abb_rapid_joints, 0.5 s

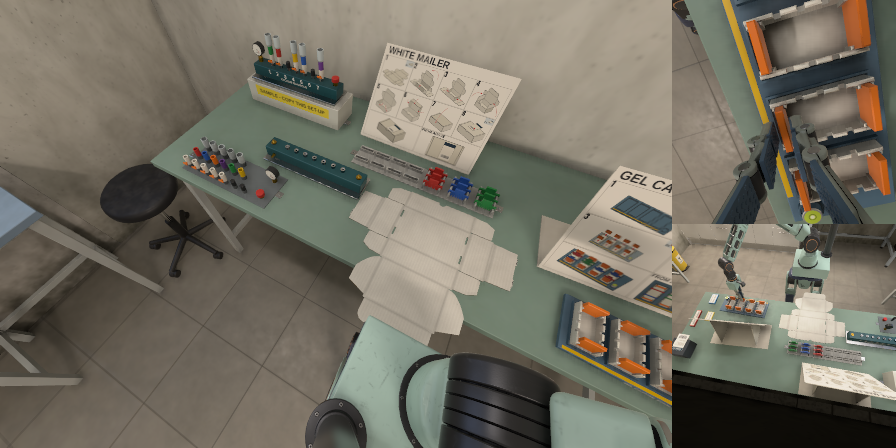R joints 81 54 34 88 -36 51 -122, 317 -476 63, -1 1 -100, 100 -5 -1, 16. Torso joints 401. Base. Camera -21 167 702, 45 25 -86, 48 -88 0
MoveAbsJ [81.4,53.8,34.2,87.5,-36.0,51.0,-121.8], vmax, fine, tool0;
g_MoveTo 16.1;
Set_torso [401.5];
Set_base [0.0,0.0,0.0];

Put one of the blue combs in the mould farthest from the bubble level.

MoveAbsJ [78.3,45.5,36.3,96.1,-33.3,50.5,-115.6], vmax, fine, tool0;
